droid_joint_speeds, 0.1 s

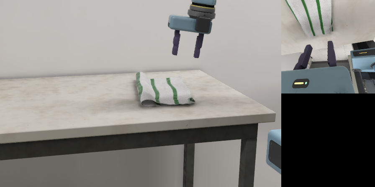R joints 17 55 80 111 -81 73 -105, 459 272 982, 3 14 -99, -17 -98 -14, 45. Torso joints 525. Camera -650 718 1188, 93 -25 -26, -26 -97 1

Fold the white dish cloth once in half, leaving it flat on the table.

[-0.05, 0.00, -0.06, 0.04, -0.04, -0.02, 0.07, 0.37, 0.000]
